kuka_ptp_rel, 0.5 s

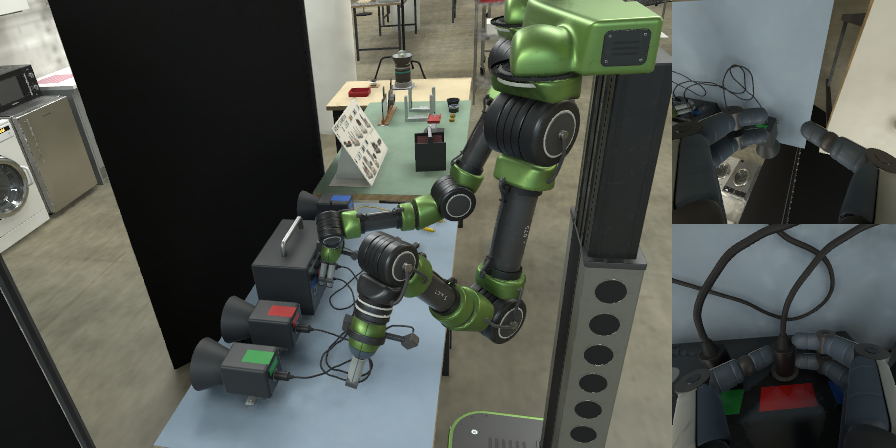R joints -22 20 71 -38 -94 -68, 596 -85 54, 18 6 -98, -5 100 6, 15, tips 0 -17 127, 12 16 130, -12 16 130. L joints 47 5 135 -6 -111 -140, 364 467 291, 24 -26 -93, 10 96 -24, 32, tips 0 25 130, 12 -24 130, -12 -24 130. Torso joints 757. Base. Camera 165 1146 983, 26 -83 -49, -96 -24 -10

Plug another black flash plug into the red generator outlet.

R: PTP_REL {A1 -0.36, A2 -3.12, A3 8.48, A4 -0.22, A5 -4.24, A6 -2.88}
R: GRIP(29.8)
R: SET_thumb({thumb_x 0.0, thumb_y -13.4, thumb_z 4.0})
R: SET_index({index_x 0.0, index_y 12.6, index_z 1.7})
R: SET_middle({middle_x 0.0, middle_y 12.6, middle_z 1.6})
L: PTP_REL {A1 -12.40, A2 -11.34, A3 5.09, A4 3.43, A5 8.63, A6 -9.00}
L: GRIP(31.7)
